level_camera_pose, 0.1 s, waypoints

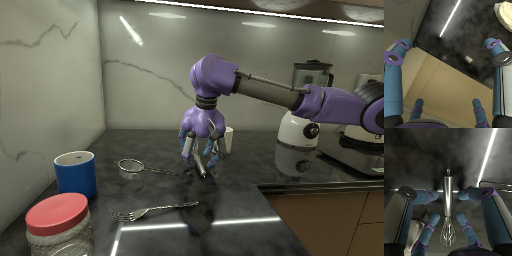R 38 260 572, -3 98 20, -82 -14 56, 64, tips 0 -42 179, 42 0 179, 0 42 179, -42 0 179. L -95 71 -149, 0 100 0, 8 0 100, 195, tips 0 110 179, 110 0 179, 0 -110 179, -110 0 179. Camera 1083, 1 27 96, 100 -5 0
R509565393497598520418486556064t500500500i500500500m500500500r500500500 L476518213500600500508500600195t500500500i500500500m500500500r500500500

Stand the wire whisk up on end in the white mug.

R509568394496598520418485555064t500499500
